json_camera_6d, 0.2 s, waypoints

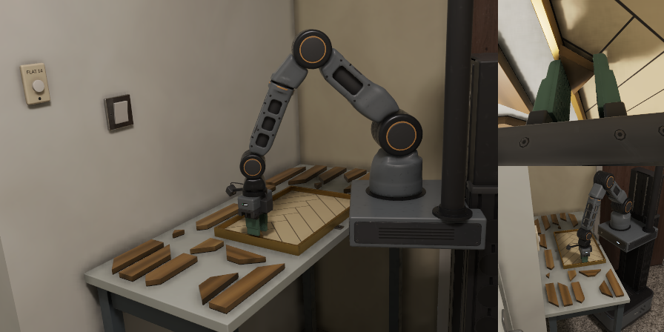R 23 175 1444, 7 96 27, 58 -26 77, 25. Base. Camera 602, -7 -96 -27
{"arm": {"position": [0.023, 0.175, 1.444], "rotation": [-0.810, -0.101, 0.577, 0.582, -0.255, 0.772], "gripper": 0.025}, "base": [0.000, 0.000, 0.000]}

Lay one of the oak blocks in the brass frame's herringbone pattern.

{"arm": {"position": [0.023, 0.178, 1.444], "rotation": [-0.810, -0.102, 0.577, 0.582, -0.254, 0.772], "gripper": 0.036}, "base": [0.000, 0.000, 0.000]}
